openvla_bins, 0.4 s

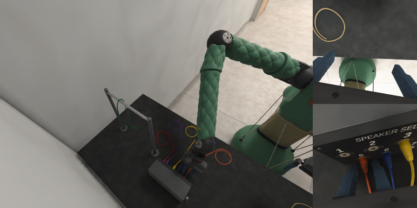R 147 368 737, -36 88 31, -78 -47 42, 29. L 582 302 574, 5 62 79, -65 -58 50, 110. Base. Camera 849, -5 -62 -79

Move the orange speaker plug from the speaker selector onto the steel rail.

126 132 129 128 128 128 66 128 128 128 128 128 128 255 128 128 128
